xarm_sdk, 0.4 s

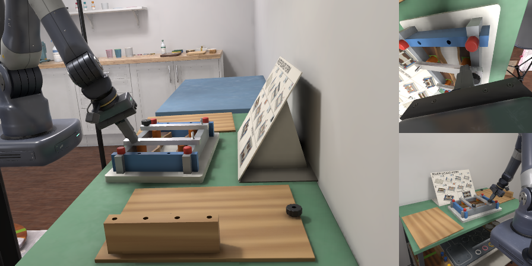R 430 -113 95, 34 32 -89, -93 -4 -37, 0. Base. Camera 724 -1045 379, -11 95 -28, 99 10 -7
arm.set_servo_cartesian([430.5, -112.6, 95.0, -157.4, 16.3, -80.6])
arm.set_gripper_position(0)
base.move(0.0, 0.0, 0.0)

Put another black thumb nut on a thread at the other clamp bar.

arm.set_servo_cartesian([430.2, -111.1, 95.1, -154.7, 11.1, -68.4])
arm.set_gripper_position(11)
base.move(0.2, 0.2, 0.1)
